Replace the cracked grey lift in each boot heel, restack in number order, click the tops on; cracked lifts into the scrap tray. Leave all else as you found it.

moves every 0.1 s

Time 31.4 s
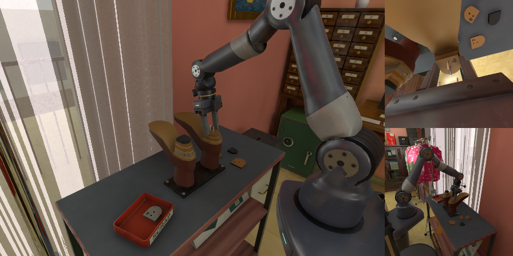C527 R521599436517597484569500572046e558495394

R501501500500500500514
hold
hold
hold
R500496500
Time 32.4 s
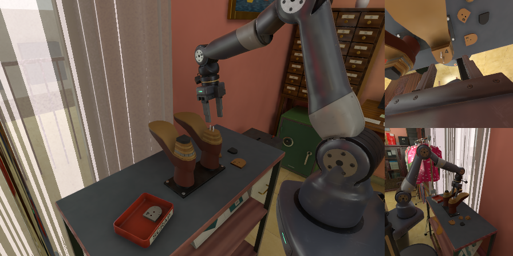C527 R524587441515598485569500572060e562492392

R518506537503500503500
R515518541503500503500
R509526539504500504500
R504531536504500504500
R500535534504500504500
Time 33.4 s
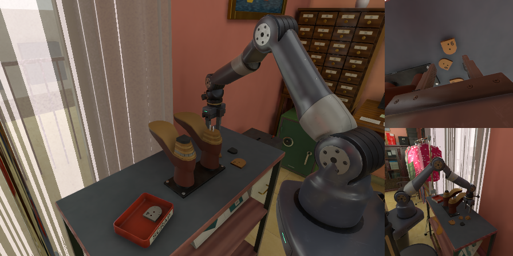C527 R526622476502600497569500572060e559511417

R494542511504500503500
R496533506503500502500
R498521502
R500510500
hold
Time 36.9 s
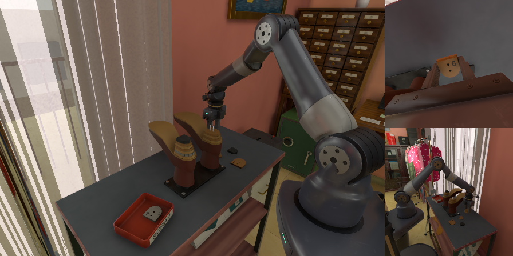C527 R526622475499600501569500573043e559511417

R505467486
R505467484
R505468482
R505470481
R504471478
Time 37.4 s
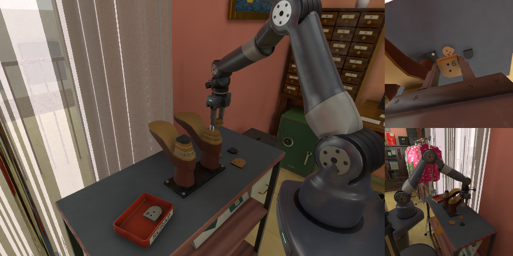C527 R529603465499600501569500573043e564498405

R502473476500501500500
R500475474
R499477472
R496480471
R493483469
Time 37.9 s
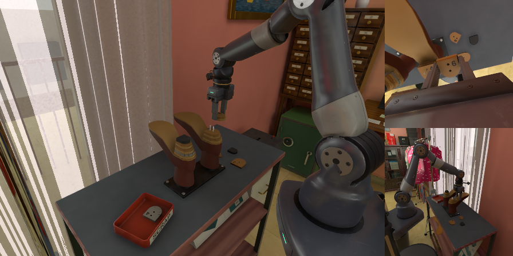C527 R528591450499600501569500572043e569489391

R489488469
R486492469
R486499474
R487505479
R492507488
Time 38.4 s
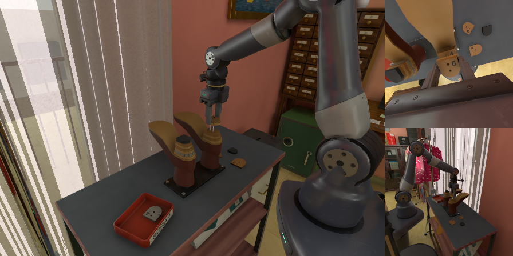C527 R520589436499600501569500572043e569486383

R497506497
R500503500
hold
hold
R500501500
R500503500
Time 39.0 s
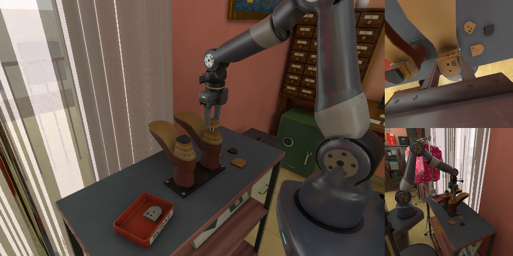C527 R520591436499600501569500572043e568486383

R501505500
R501506500
R501506500
R500506500
hold
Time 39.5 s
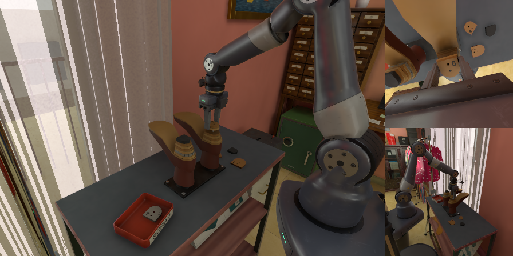C527 R520594436499600501569500572043e567487385

hold
hold
R501504499
R501508500
R500508500
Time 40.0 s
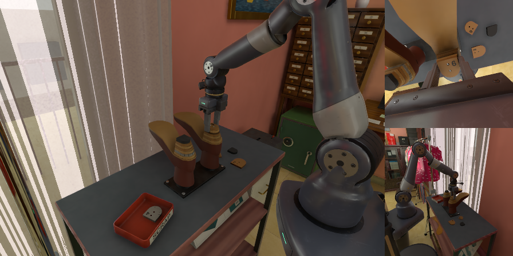C527 R520597436499600501569500572043e566488386

R500506500
hold
hold
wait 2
R501500500500500500514
hold
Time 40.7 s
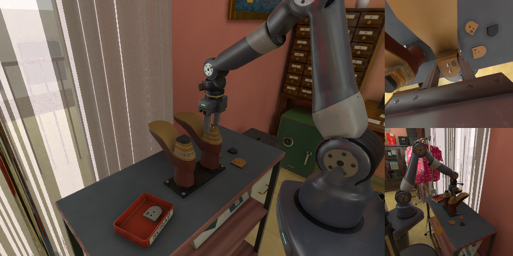C527 R520598436499600501569500572047e566488386

hold
hold
hold
hold
R500492499
R500479500
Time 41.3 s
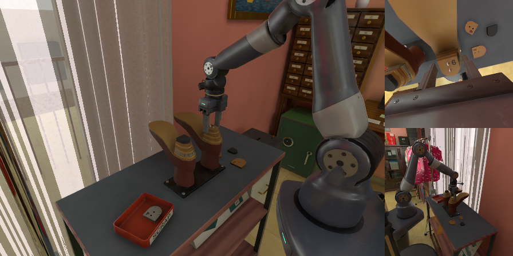C527 R520596436499600501569500572057e566488386

R503472504
R510477510
R517490519
R524504528
R527516531500500499497
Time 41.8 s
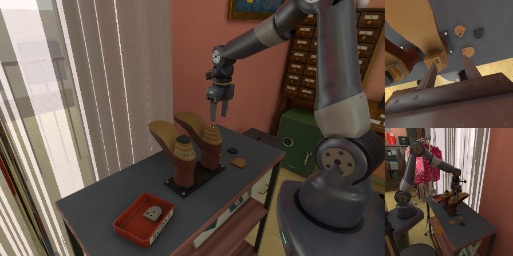C527 R529590446499600501569500572056e571487386

R527525530
R524531527500500500500
R522534525
R520537523
R519539521
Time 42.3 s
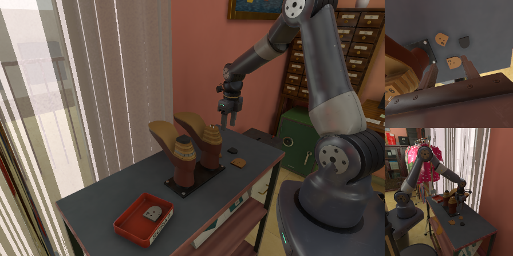C527 R541608460499600500569501572054e570494401

R517540519
R515541517
R514542516
R513540514
R510536510
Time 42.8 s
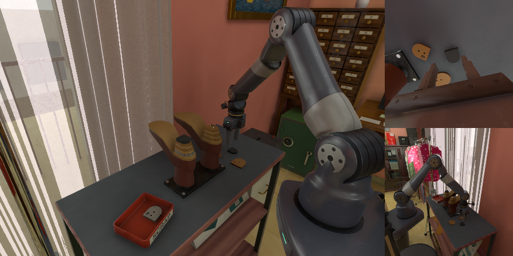C527 R549631469499600500569500572054e569506417

R506526506
R503515503
hold
hold
hold
R500506498
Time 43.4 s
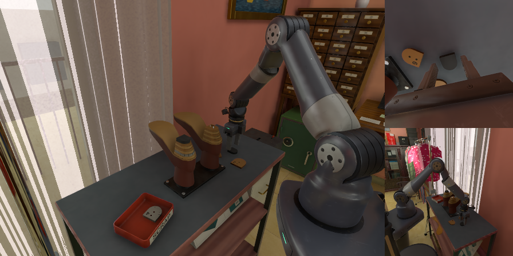C527 R550637470499600501569500572054e568511422

R500512498
R500512499
R500508500500500500460
R500505499500500500460
R500502499500500500460
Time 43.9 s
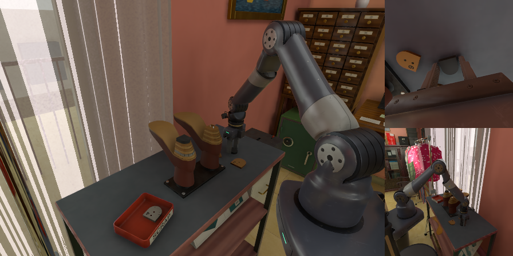C527 R550642470500600500569500572040e567515424

R500500500500500500460
hold
hold
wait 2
R500495499
R500488498
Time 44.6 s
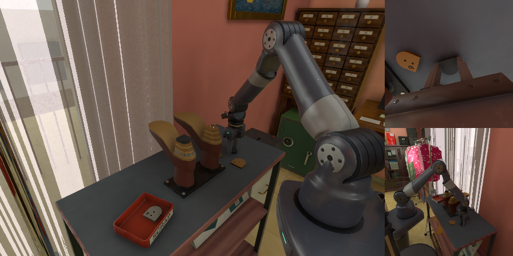C527 R550642470500600500569500572036e568514424

R496475495
R492463490
R488456485
R486454482
R483454480500500500500
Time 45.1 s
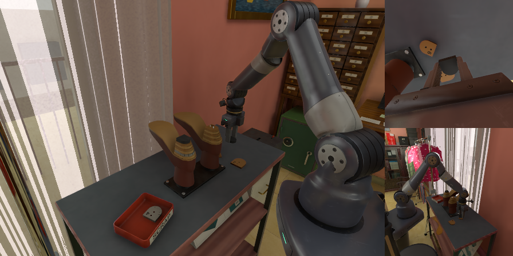C527 R545622464500600501569500572036e568502412

R482454480
R481456478
R479457476
R478461474
R476464473
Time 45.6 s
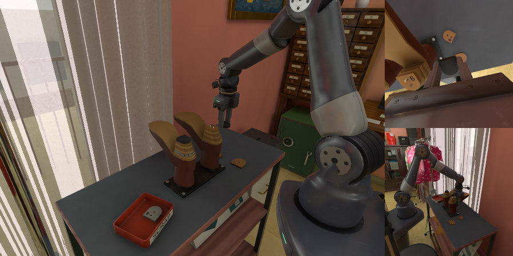C527 R534598452500600501569500572036e570490394

R473469470
R472476468
R477489473
R483501480
R491506490
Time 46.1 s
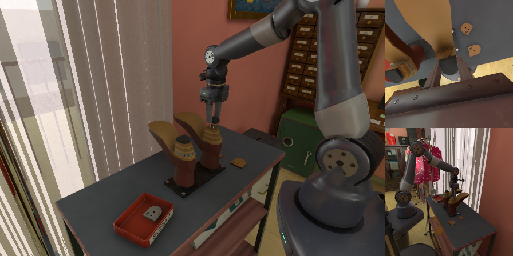C527 R520589437500600501569500572036e568486383

R498506497
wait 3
R500500500
hold
R500500500
R500500501
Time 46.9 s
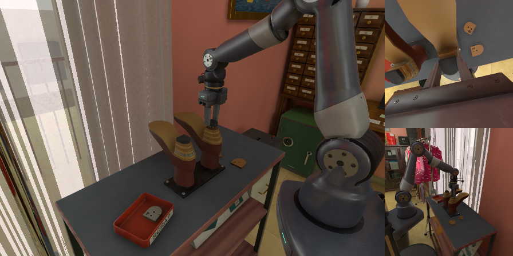C527 R520591437499600501569500572036e568487384

hold
hold
hold
R500501499
R501503499
R501504499
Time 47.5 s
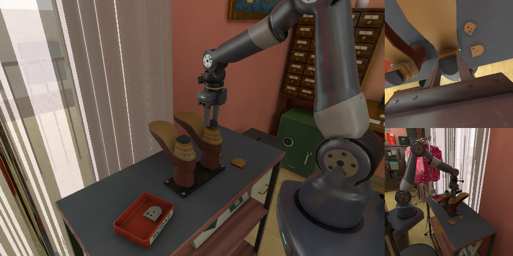C527 R519591437499600500569500572036e567487384

R500504500
R500504500
R501504500
hold
hold
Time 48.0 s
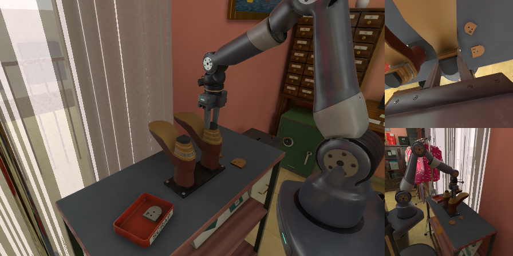C527 R520593437499600501569500572036e567487385

R500505500
R500510499
R500516499
R500520499
R500519499
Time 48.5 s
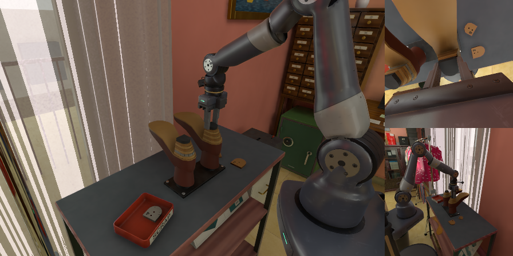C527 R519594437499600502569500572036e566488386

R501516499
R501510499
R500503499
R500499499
R500497499
R500496500
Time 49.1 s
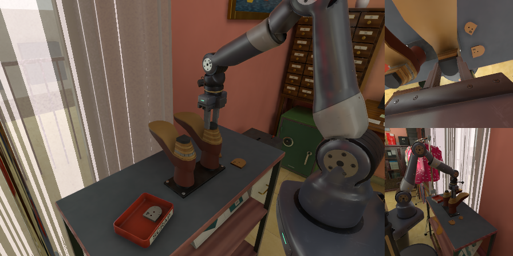C527 R519594437499600501569500572036e567488385

hold
R501499500
hold
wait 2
R500506499
R500511499
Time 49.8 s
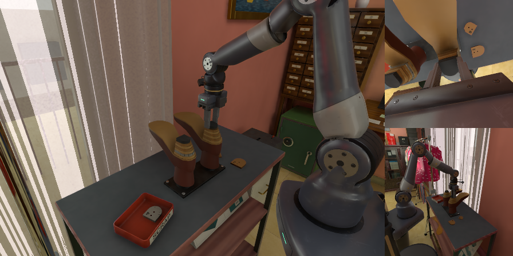C527 R519593437499600501569500572036e566488385

R500512500
R501515500
R501516500
R501515500
R501510499
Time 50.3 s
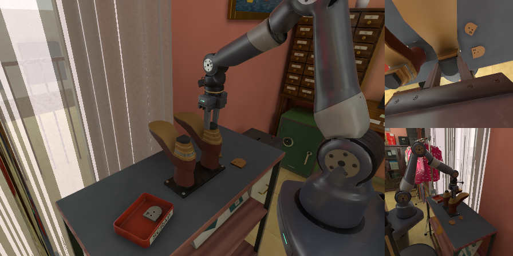C527 R519594437499600501569500572036e566488386

R501505499
R501502499
R500500500
R500500500
hold
hold
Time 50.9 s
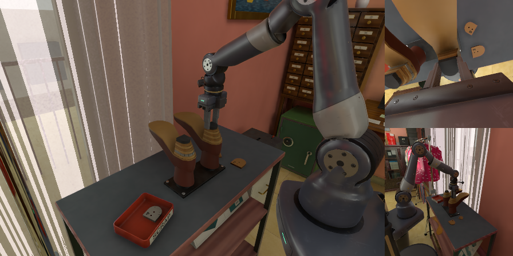C527 R519594437499600500569500572036e566488385

R500500500500500500510
hold
hold
hold
R501499500
R501497500
